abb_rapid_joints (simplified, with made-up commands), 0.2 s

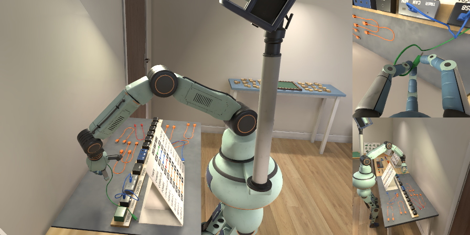R joints -19 52 78 -35 57 -30, 571 81 131, 4 -47 -88, 32 84 -43, 12, tips 0 -4 146, 27 15 146, -3 6 146. Torso joints 313. Base. Camera 190 1021 843, 6 -91 -41, -100 -8 4
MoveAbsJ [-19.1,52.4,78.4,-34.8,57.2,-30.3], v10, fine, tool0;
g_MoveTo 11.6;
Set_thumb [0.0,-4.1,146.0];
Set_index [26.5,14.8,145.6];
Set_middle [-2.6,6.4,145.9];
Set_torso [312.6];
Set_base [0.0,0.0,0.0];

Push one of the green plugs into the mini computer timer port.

MoveAbsJ [-19.5,51.7,78.3,-34.3,57.2,-13.8], v50, fine, tool0;
g_MoveTo 0.0;
Set_thumb [0.0,5.4,140.8];
Set_index [17.3,10.4,142.0];
Set_middle [7.5,-4.2,138.6];
Set_base [0.0,-0.1,0.0];
